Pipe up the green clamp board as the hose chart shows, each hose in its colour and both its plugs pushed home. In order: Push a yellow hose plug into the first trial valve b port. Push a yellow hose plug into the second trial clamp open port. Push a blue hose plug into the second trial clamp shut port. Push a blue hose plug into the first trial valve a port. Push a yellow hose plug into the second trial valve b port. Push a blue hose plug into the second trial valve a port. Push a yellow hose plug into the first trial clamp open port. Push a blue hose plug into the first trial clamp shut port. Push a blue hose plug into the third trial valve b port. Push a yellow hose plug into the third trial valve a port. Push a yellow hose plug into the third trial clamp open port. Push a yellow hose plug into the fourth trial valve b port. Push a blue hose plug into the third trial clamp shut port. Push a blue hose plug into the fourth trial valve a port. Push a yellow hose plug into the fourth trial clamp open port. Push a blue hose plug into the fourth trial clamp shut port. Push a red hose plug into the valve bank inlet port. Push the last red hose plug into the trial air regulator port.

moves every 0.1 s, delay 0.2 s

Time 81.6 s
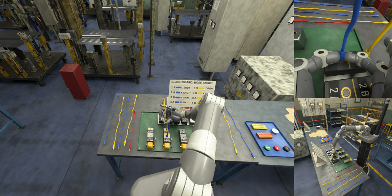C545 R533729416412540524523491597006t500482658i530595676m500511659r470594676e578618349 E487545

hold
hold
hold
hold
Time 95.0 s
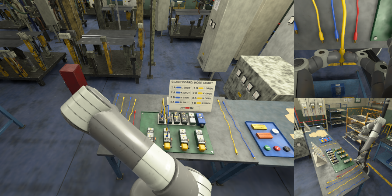C545 R452710356507600496599493491005t500483658i530599674m500511661r470596676e462564298 E487545

R487449490501497499500i500497501
R487448491501497499500
R487448492502496499500
R486448493503496499500
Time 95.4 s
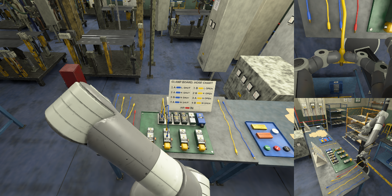C545 R447687351507600499600493495005t500483658i530596676m500511661r470595676e469551285 E487545

R485447495503496499500
R485447497503495499500
R486448499504495499500
R487448503506496499500
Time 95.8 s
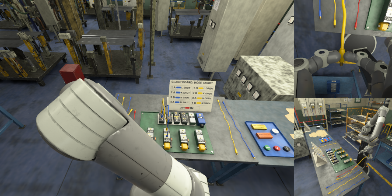C545 R441664349507600504600493502004t500483658i530596676m500511661r470595676e479542275 E487545

R490449509509496500500
R495453518512496500500
R508469531514497500500
R519486540515498500500
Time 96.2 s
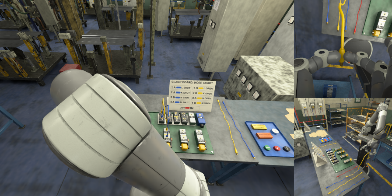C545 R437643353506598518599492507004t500483658i530596676m500511661r470595676e488536269 E487545

R527502542513500501500
R531511541512500501500
R535516539510499500500
R536518537508499500500
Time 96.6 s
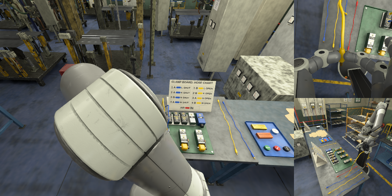C545 R447641371505593536599492507004t500483659i530596676m500511661r470595676e490534270 E487545

R537519536506498501500
R539518535504497501500
R540517532503496500500
R541516531502495500500
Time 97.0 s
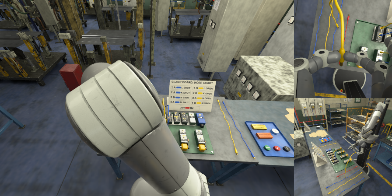C545 R463649387503590544599492510004t500483659i530596676m500511661r470595676e491535278 E487545

R542515530501495500500e511502529
R544514531500494500500e509504529
R546513530499493500500e511505531
R546511529498492500500e513506532
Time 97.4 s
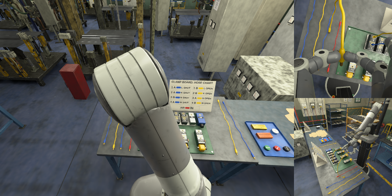C545 R481656400500589545598491518004t500483659i530596676m500511661r470595676e495536290 E487545

R545510527497491499500e512508532
R544510525497491499500e514509532
R544510524496491499500e519509532
R545509524496491499500
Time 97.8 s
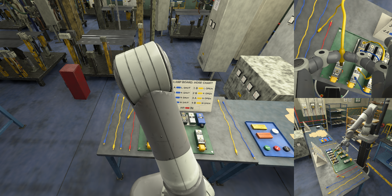C545 R501661412495591540595491531004t500483659i530596676m500511661r470595676e500540304 E487545

R548509523496490499500
R549509523496489498500
R549510522497489498500
R549511520497488498500
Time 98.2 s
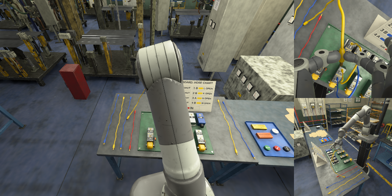C545 R521665422492594533588491546004t500483659i530596676m500511661r470595676e510545319 E487545

R549513518497488498500
R550515516498488499500
R549519511501488501500
R548523507503487502500
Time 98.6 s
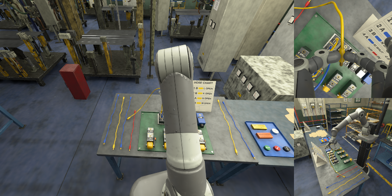C545 R543671430489596526578492562004t500483659i530596676m500511661r470595676e524554332 E487545

R541528500506489505500
R531533494509491509500
R520535490511494512500
R509535489512497513500e554514497
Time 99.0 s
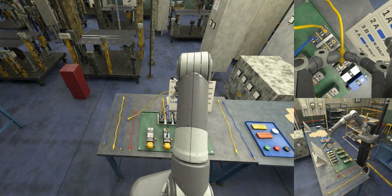C545 R561684431477592531567492574004t500483659i530596676m500511661r470595676e545561337 E487545

R499534491513499514500e553518496
R491532494513501515500
R487530497513503515500
R484530500513505514500
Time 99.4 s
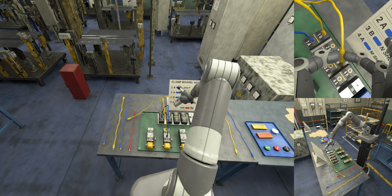C545 R561698428459579546566492575005t500483659i530596676m500511661r470595676e568569336 E487545

R481530503513506513500
R478531505513505513500
R480531506511505511500
R482530507509505509500
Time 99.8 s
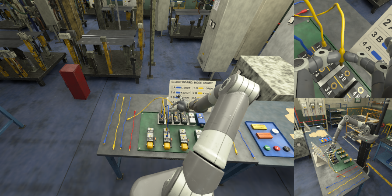C545 R555709429450562560572491569005t500483659i530596676m500511661r470595676e584581334 E487545

R484526506507503506500
R487522504504502503500
R492515502
R496507501500501501500
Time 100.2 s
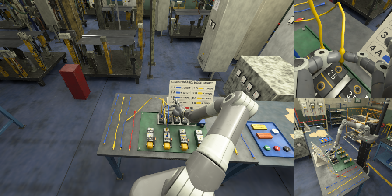C545 R548722433447548570577491564005t500483659i530596676m500511661r470595676e595605334 E487545

hold
hold
R503503495i500499501m500470478
R506507491t500518488m500473481
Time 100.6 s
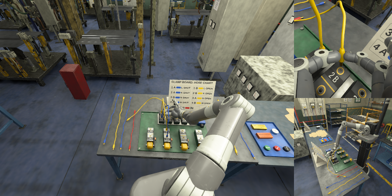C545 R547724433447547571577492563005t500483659i530596676m500511661r470595676e595607334 E487545

R504508494t500517489m500474482
R500506499t500516489i500499500m500475483
R498505502t500516490m500476484
R499505502t500515490m500477485
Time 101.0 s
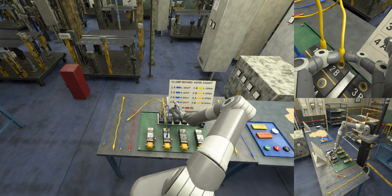C545 R549727431448547571577491563005t500483659i530595677m500511661r470595676e597609334 E487545

hold
Rt500515491m500478486
R499502500
Rt500514491
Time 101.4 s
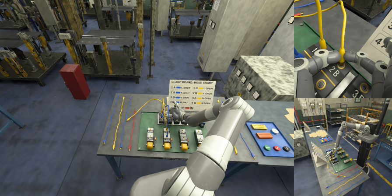C545 R549728432447547571577492563005t500483659i530594676m500511661r470595676e596610334 E487545

hold
hold
hold
hold
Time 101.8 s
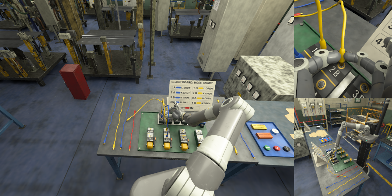C545 R549728432448547571577491563005t500483658i530594676m500511661r470595676e596610334 E487545

hold
hold
hold
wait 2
R503500497
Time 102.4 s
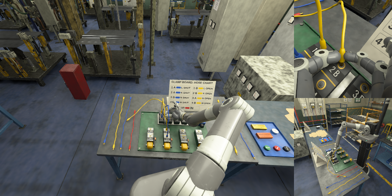C545 R549728432448547571577491563005t500483658i530594676m500511662r470595676e596610334 E487545

R506499494
R508500492
R510501490
R510502490
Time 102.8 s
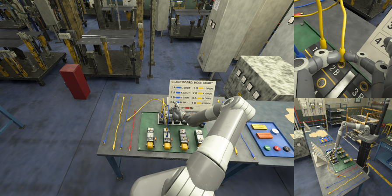C545 R550727430447547571577492563005t500483659i530594676m500511662r470595676e598609333 E487545

R509504491
hold
R502504499
R499504502
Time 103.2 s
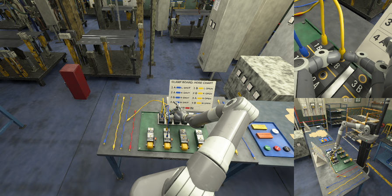C545 R552727427447547571577492563005t500483659i530594676m500511662r470595676e599609331 E487545

R498505503
R498506504
hold
hold
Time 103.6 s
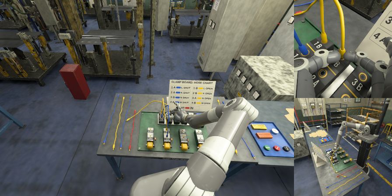C545 R552728428447547571577492563005t500483659i530594676m500511662r470595676e598610333 E487545

R500502501
hold
R500502501
hold
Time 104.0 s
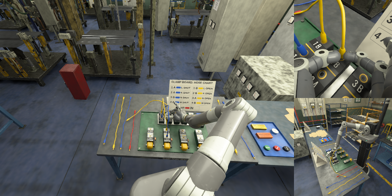C545 R551729429447547571577492563004t500483659i530594676m500511662r470595676e598610333 E487545

hold
hold
hold
hold
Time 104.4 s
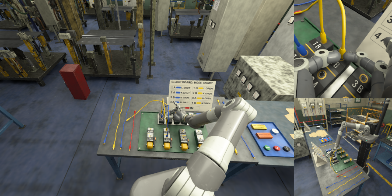C545 R552729429447547571577492563004t500483658i530594676m500511662r470595676e598610333 E487545

hold
hold
hold
hold
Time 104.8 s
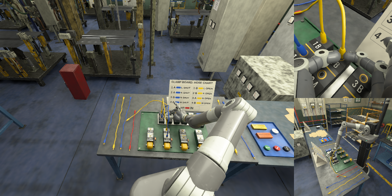C545 R552729429447547571577492563004t500483659i530594676m500511662r470595676e598610333 E487545

R500501501t500508496m500487493
R500500501t500501500m500498500
R499498501t500499500m500501500
R498495502t500497500m500503500
R496490504t500496499m500504499
R495487505t500493499i500507497m500509499r500507497
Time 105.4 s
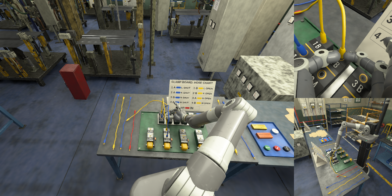C545 R551728429447547571577492563006t500482659i530594676m500512662r470595676e598609332 E487545

R497492503t500492499i500517491m500512498r500517491
Rt500496500i500517491m500508499r500520488
R500500500i500516490r500519487
Ri500514490r500514490
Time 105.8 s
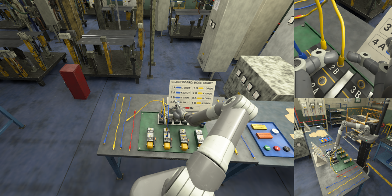C545 R550725430448547571577492563023t500475658i530605671m500522661r470606671e597606333 E487545

Rt500507500i500512490m500495500r500510492
R500499500
R501499501t500505500m500495500
Rt500503500m500495500
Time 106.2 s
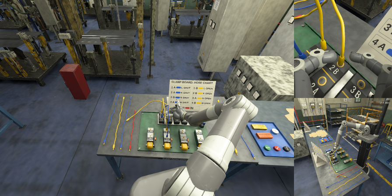C545 R550724430448547571577492563020t500477658i530622659m500521660r470623659e597606333 E487545

Rt500502500m500495500
Rt500503500m500495500
Rt500504500m500494500
Rt500504500m500495500
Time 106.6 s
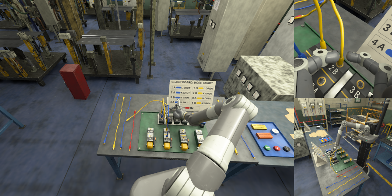C545 R550724430447547571577492563010t500482658i530625657m500515660r470624657e597606333 E487545

Rt500500499m500494499
R500502500m500494499
R501505500m500494499
R500508500t500501499m500499499
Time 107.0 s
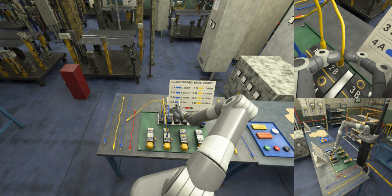C545 R550724430448547571577492563004t500483658i530625657m500510661r470624657e597606333 E487545

R500511500t500509496i500496503m500488493r500497503
R500512500t500516491i500493506m500478484r500493506
R500512500t500521487i500492506m500470477r500493506
R500512500i500492506m500471478r500492506
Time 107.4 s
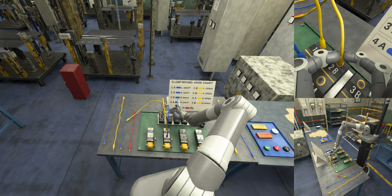C545 R550726431447546571577492563004t500482658i530622659m500509660r470623658e597609334 E487545

R500510500t500520488i500492506r500492506
Ri500492505m500471479r500492506
Ri500492505r500492505
Ri500492505r500492505
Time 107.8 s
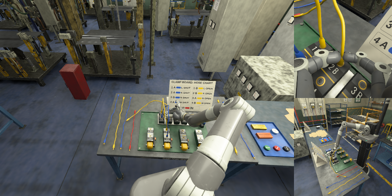C545 R550727431447546571577492563002t500484657i530613666m500509659r470613666e597610334 E487545

Ri500492505
Ri500493504r500495503
R500505500t500513492i500502499m500480486r500502498
R501501500t500500498i500515490m500499496r500513491
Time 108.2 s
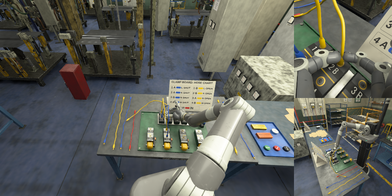C545 R550727431447546571577492563002t500484657i530603672m500509659r470605672e597610334 E487545

R504498496t500491501i500516490m500513501r500516489
R509493490t500490501i500516489m500516501r500516489
R515485484499500498500t500490501i500511492m500515502r500510492
R520478480497500497500t500495501i500507494m500507501
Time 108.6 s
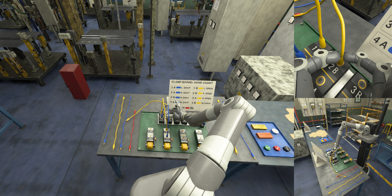C545 R551726429448547571577492563012t500479657i530616664m500515659r470617664e598607332 E487545

R523470478494499496500t500499500m500501500r500502498
R525464476492499494500r500503497
R524460476491499492500
R521458478490499491500
